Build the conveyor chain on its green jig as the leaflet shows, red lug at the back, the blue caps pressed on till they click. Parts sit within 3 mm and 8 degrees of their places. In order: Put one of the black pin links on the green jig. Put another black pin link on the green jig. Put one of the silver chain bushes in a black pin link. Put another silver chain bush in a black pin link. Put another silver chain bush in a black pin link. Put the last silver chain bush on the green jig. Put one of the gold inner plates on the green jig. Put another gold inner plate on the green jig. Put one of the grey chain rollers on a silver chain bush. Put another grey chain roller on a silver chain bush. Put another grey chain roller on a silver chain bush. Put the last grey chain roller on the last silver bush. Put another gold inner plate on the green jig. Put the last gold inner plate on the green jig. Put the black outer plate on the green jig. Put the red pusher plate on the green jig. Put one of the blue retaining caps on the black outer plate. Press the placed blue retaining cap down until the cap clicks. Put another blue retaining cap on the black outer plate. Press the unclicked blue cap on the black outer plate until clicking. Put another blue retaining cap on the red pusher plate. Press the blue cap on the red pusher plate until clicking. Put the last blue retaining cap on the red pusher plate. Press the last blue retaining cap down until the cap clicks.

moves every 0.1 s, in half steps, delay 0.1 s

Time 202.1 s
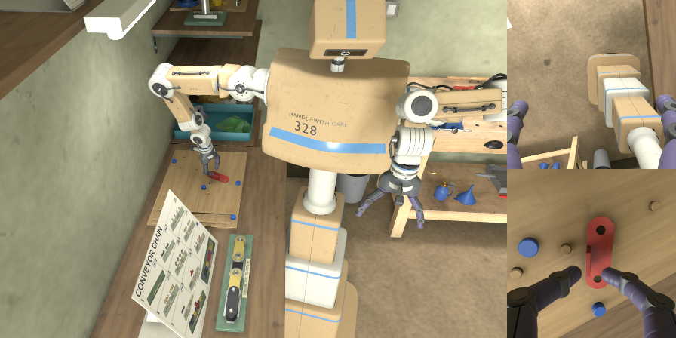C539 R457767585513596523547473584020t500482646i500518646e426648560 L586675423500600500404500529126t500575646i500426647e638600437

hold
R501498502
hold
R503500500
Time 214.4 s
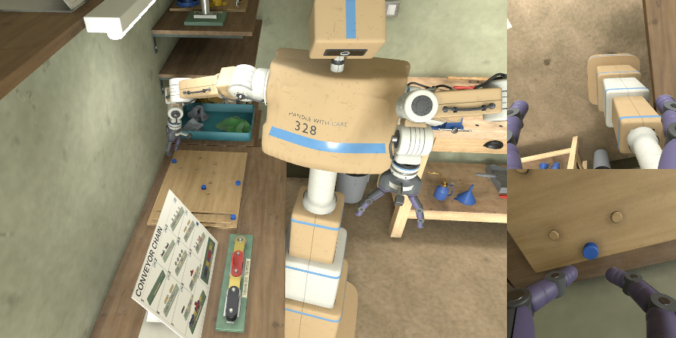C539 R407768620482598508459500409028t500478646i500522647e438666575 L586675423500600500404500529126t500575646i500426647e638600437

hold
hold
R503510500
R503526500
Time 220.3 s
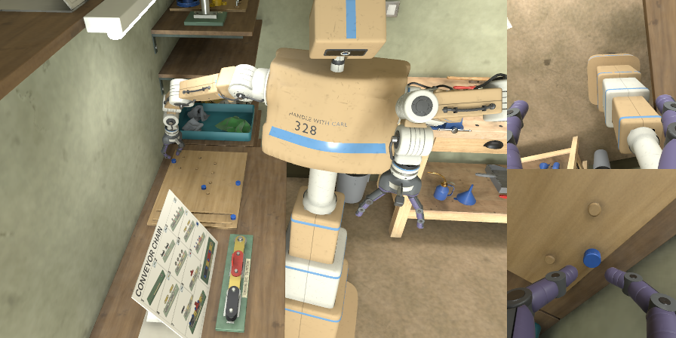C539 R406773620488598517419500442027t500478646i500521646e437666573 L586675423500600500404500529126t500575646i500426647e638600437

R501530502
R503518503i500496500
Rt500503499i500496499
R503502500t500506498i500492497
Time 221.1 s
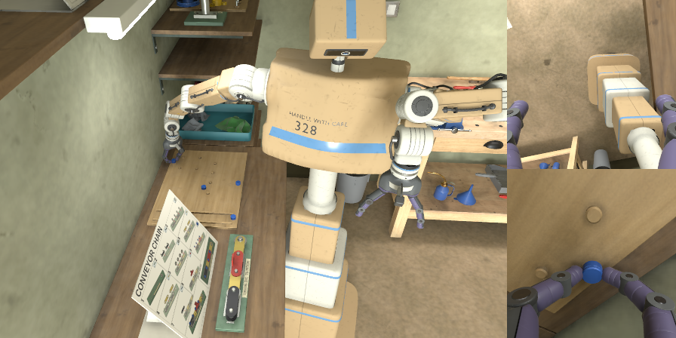C539 R406779620488598517419500442018t500484646i500518646e445675577 L586675423500600500404500529126t500575646i500426647e637600437

hold
R503478500500498500500e468466485
R506454498500492500500e446438475
R513432481500482500500
R522422465500474500500
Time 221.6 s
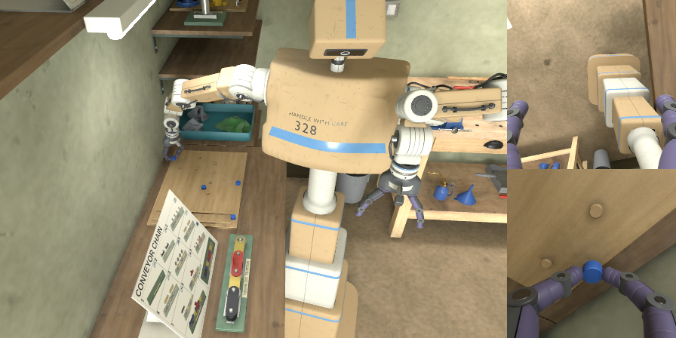C539 R407771619486598516423500437018t500484646i500518646e435663572 L586675423500600500404500529126t500575646i500426647e637600437

R536434441500470500500
R548458421499468498500
R553482411499466498500
R556494406499466498500
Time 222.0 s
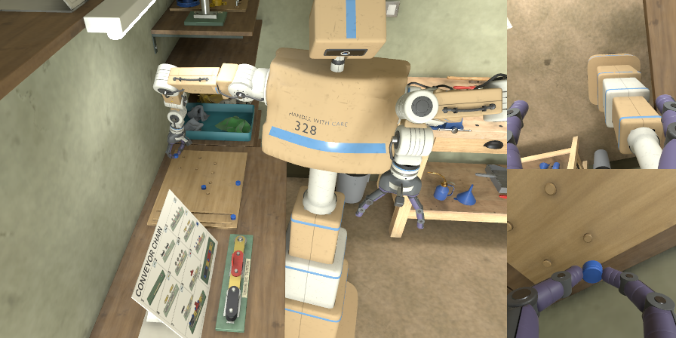C539 R414761606483598513437500422018t500484646i500518646e428649565 L586675423500600500404500529126t500575646i500426647e638600437

R556498406500466497500
R553498409500466497500
R554498407499468498500
R555498404497468500500
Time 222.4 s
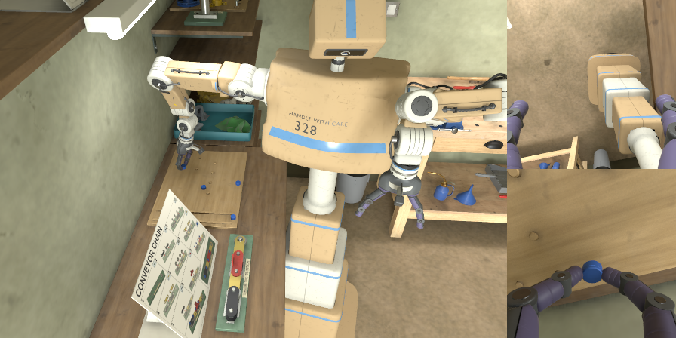C539 R427761582480598509462500408018t500484646i500518646e426641560 L586675423500600500404500529126t500575646i500426647e638600437

R555498404499466498500
R554498410500466500500
R554498410500466500500
R554498407499466498500
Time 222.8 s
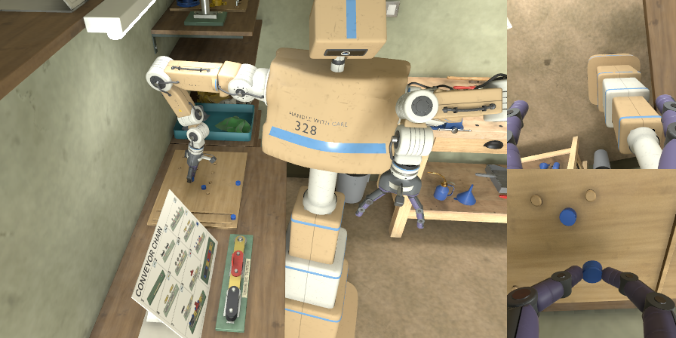C539 R437761564479598504484500401018t500484646i500518646e425641560 L586675423500600500404500529126t500575646i500426647e638600437

R553498409499468498500
R554498407500468500500
R554498410500468500500
R556498409499468498500
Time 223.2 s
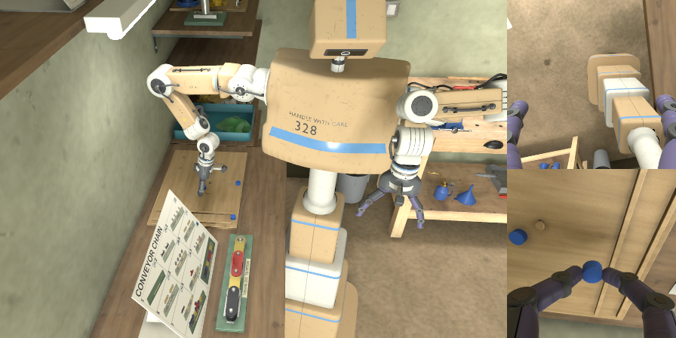C539 R449761543479598499509500400018t500484646i500518646e425647559 L586675423500600500404500529126t500575646i500426647e638600437

R554498407499468498500
R550498408500468500500
R543498406501466502500
R536498405501466502500e523590408
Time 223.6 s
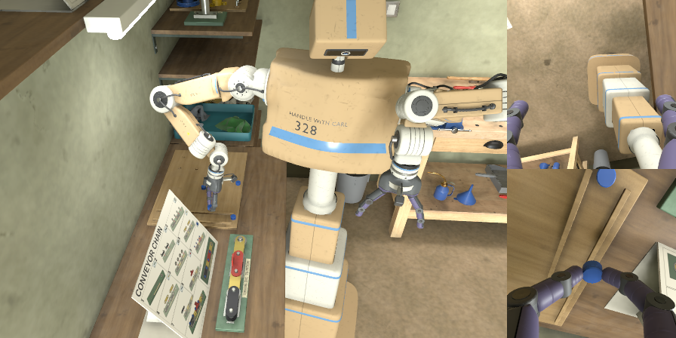C539 R460761521481598492534499406018t500484646i500518646e427661553 L586675423500600500404500529126t500575646i500426647e638600437

R532500403501468502500e528572396
R529500400501468502500e527546388
R525500401501468502500e524518394
R522500401501468502500e521500399
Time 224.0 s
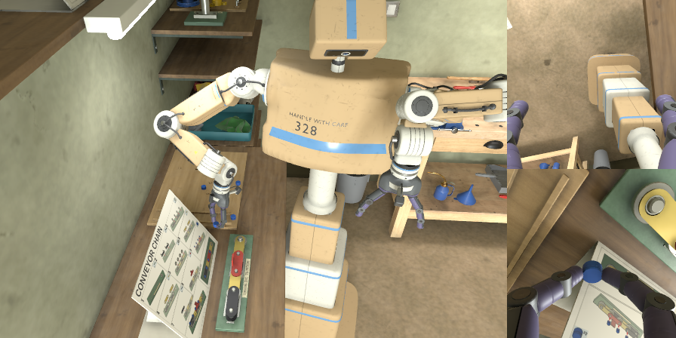C539 R467761496484598487559499420018t500484646i500518646e433676527 L586675423500600500404500529126t500575646i500426647e638600437

R522498401501468502500e519486401
R524498397501466502500e520480408
R522496398500466500500e526488429
R523496395500466500500e528494438
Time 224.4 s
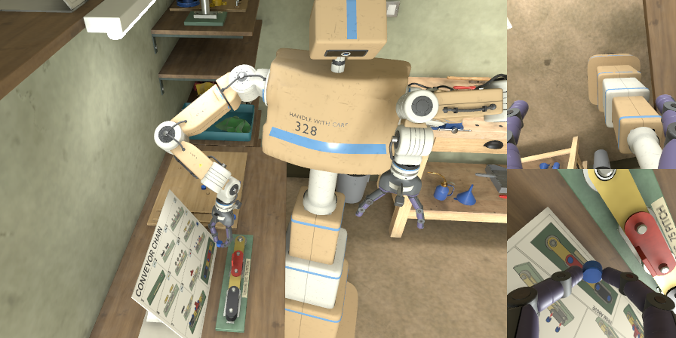C539 R472761473486598484578500437018t500484646i500518646e438673508 L586675423500600500404500529126t500575646i500426647e638600437

R522496398500468500500
R521496397500468500500
R523496395499466498500
R522496398499466498500
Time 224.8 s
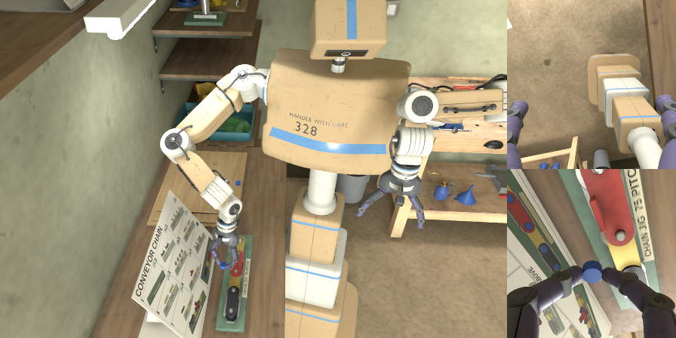C539 R477762450491598482591500458018t500484646i500518646e445672496 L586675423500600500404500529126t500575646i500426647e638600437

R521496402497468500500
R519498412498472501500
R517502422498474501500
R516504433497478500500
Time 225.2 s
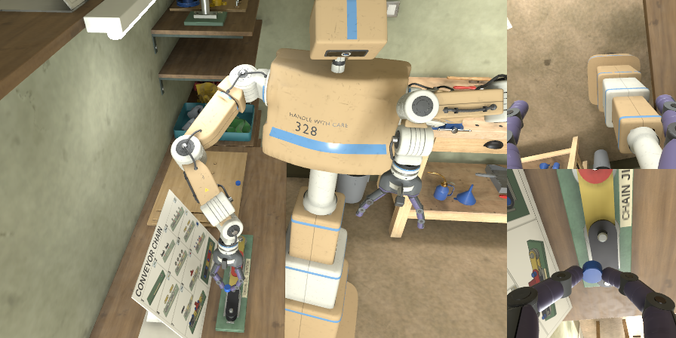C539 R480762431495598480597500477018t500484646i500518646e453671487 L586675423500600500404500529126t500575646i500426647e638600437

R510510451497482500500
R508516464498486501500
R504516480498490501500
R502514493498494501500
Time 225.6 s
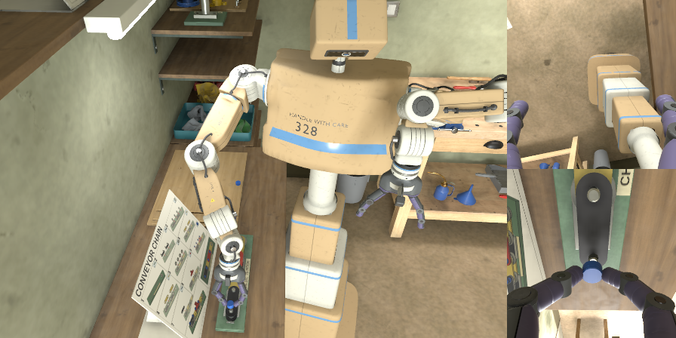C539 R483766420498598480600500491018t500484646i500518646e465671479 L586675423500600500404500529126t500575646i500426647e638600437

R500508500500496500500
hold
hold
hold
hold
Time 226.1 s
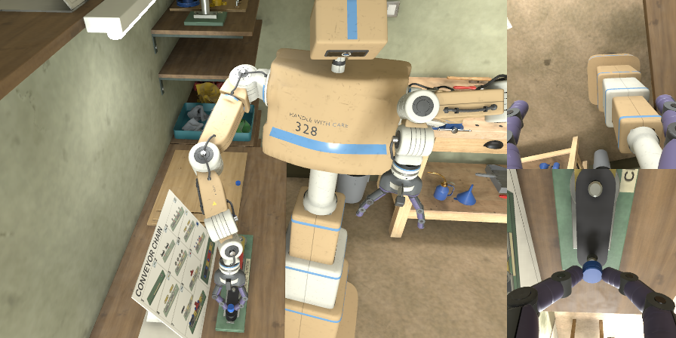C539 R483767419498598480600500493018t500484646i500518646e467671478 L586675423500600500404500529126t500575646i500426647e638600437

R500496506
R498496507
hold
hold
hold
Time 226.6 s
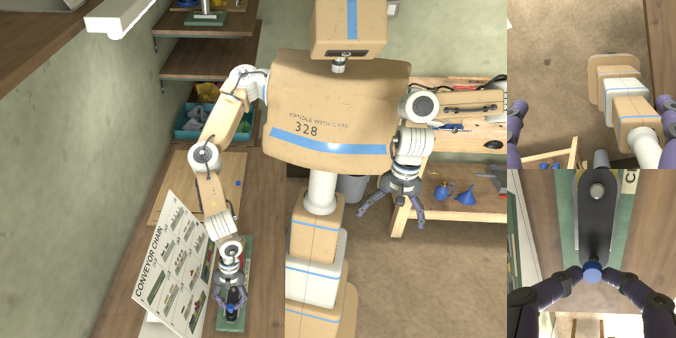C539 R482767420498598480600500493018t500484646i500518646e466671479 L586675423500600500404500529126t500575646i500426647e638600437

R501500504
R501504504
R501506504
R500506503
R500506503
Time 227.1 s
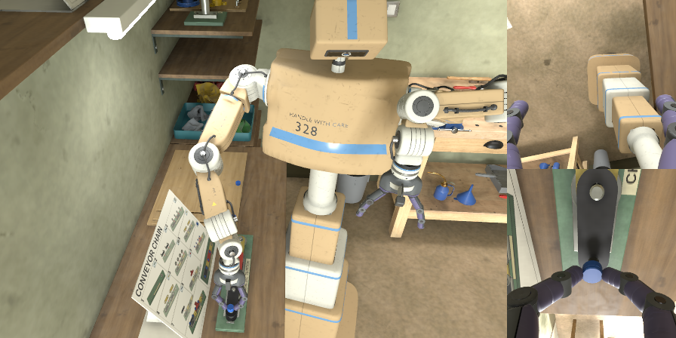C539 R482768420498598480600500493018t500484646i500518646e467672479 L586675423500600500404500529126t500575646i500426647e638600437

R500504503
R501504504
R501504504
hold
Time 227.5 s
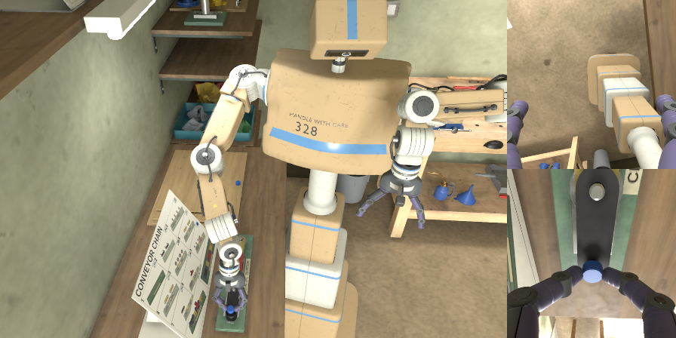C539 R482770420498598480600500493018t500484646i500518646e468673479 L587675423500600500404500529126t500575646i500426647e638600437

hold
hold
hold
Rt500505498i500494498
Rt500502500i500498500
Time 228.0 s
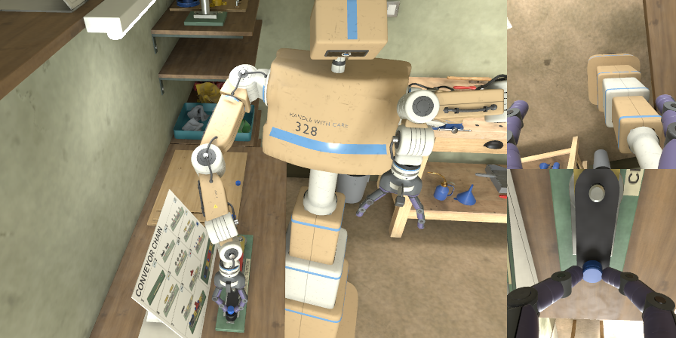C539 R482770420498598480600500493018t500484646i500518646e468673479 L586675423500600500404500529126t500575646i500426647e638600437

Rt500499500i500501500
Rt500497500i500503500
Rt500496500i500503500
hold
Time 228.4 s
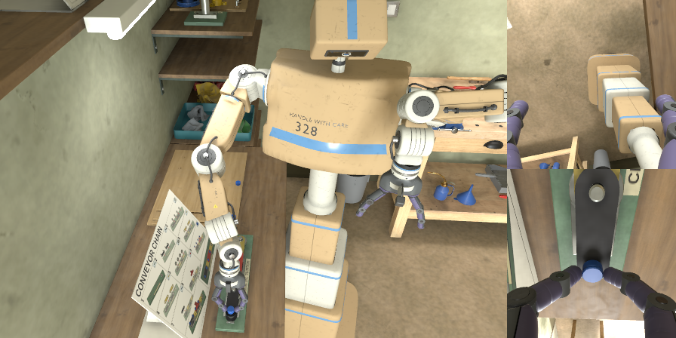C539 R482770420498598480600500493023t500481646i500520647e468673479 L586675423500600500404500529126t500575646i500426647e638600437

Rt500497500i500501500
hold
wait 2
R500482506
R504470505
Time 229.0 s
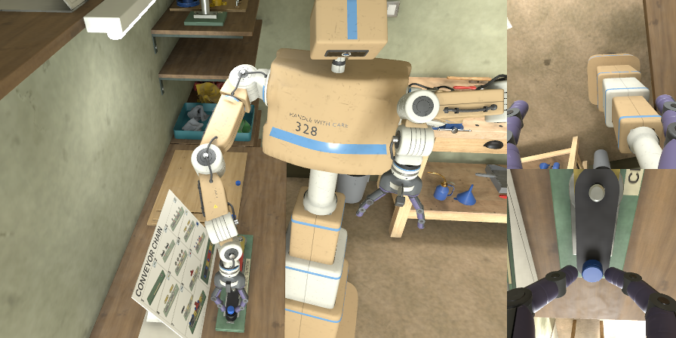C539 R482770420498598480600500493027t500478646i500521647e468673479 L586675423500600500404500529126t500575646i500426647e638600437

R524476503
R544488502
R531498502
R508506503
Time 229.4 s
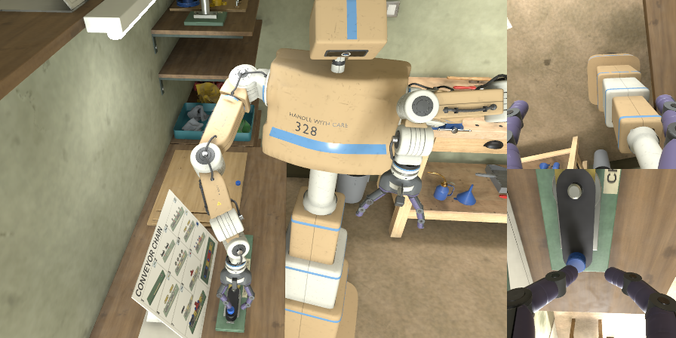C539 R488766420498598479600500493027t500478646i500521647e468672478 L586675423500600500404500529126t500575646i500426647e638600437

R497514503
R497518503
hold
R501514504
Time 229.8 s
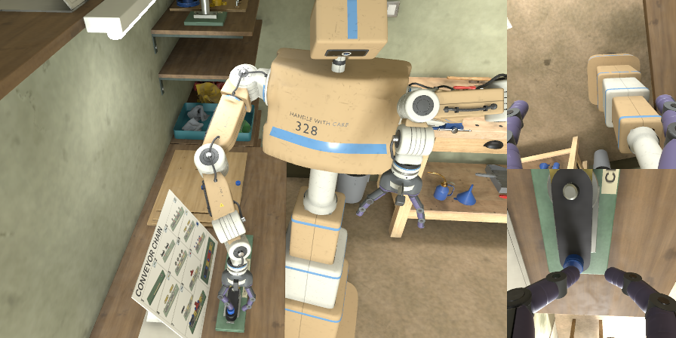C539 R488768420497598479600501492025t500480645i500521647e470672477 L587675423500600500404500529126t500575646i500426647e638600437

Rt500497502
hold
R502508506t500496503
R502490509t500495503
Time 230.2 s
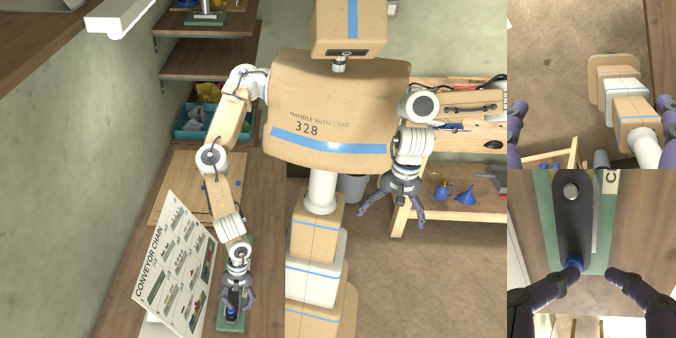C539 R488768420497598480600502492025t500480645i500521647e471672477 L587675423500600500404500529126t500575646i500426647e637600437

R500470518t500495503i500501500
R495460549503500497500t500498501
R493464586504500499500t500501499
R493478604504500499500
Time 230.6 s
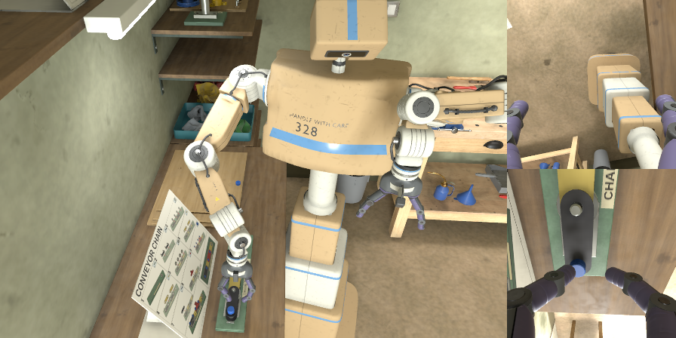C539 R487762429498598481600501492030t500476647i500522647e459671483 L586675422500600500404500529126t500575646i500426647e638600437

R491490609507500499500t500502499
R491496611509500498500e450502546
R491500609509500498500e454502545
R493500607507500499500e460504546
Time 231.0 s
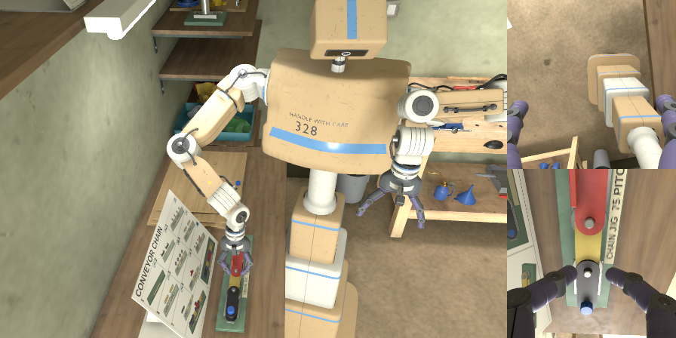C539 R486761450498599484600500492028t500477646i500522647e449672491 L586675423500600500404500529126t500575646i500426647e638599437

R493500610507500499500
R493498610507500499500
R493498607507500499500
R494498606507500499500
